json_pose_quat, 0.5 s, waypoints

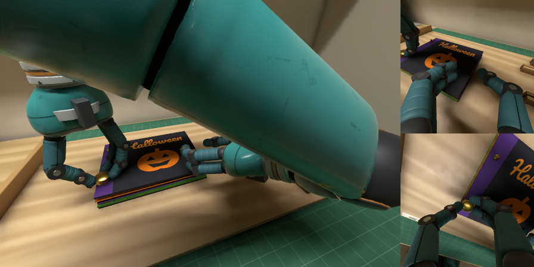R 438 65 53, -2 0 -100, 54 -84 -1, 13, tips 0 -17 145, 12 12 146, -12 15 146. L 450 -114 55, 83 43 -37, 45 -89 -1, 37, tips 0 28 146, 12 -27 147, -12 -26 147. Base. Head -19 30. Camera 193 -28 246, 82 -28 -50, -32 -95 0
{"right": {"position": [0.438, 0.065, 0.053], "rotation": [0.004, -0.959, -0.284, 0.007], "gripper": 0.013, "thumb": [0.000, -0.017, 0.145], "index": [0.012, 0.012, 0.146], "middle": [-0.012, 0.015, 0.146]}, "left": {"position": [0.450, -0.114, 0.055], "rotation": [0.137, -0.805, -0.189, -0.546], "gripper": 0.037, "thumb": [0.000, 0.028, 0.146], "index": [0.012, -0.027, 0.147], "middle": [-0.012, -0.026, 0.147]}, "base": [0.000, 0.000, 0.000], "head": [-0.324, 0.525]}

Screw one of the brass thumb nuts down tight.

{"right": {"position": [0.438, 0.064, 0.053], "rotation": [-0.001, -0.967, 0.253, 0.007], "gripper": 0.000, "thumb": [0.000, 0.007, 0.133], "index": [0.012, -0.006, 0.137], "middle": [-0.012, -0.005, 0.136]}, "left": {"position": [0.450, -0.114, 0.051], "rotation": [0.133, -0.807, -0.190, -0.543], "gripper": 0.038, "middle": [-0.012, -0.027, 0.147]}}
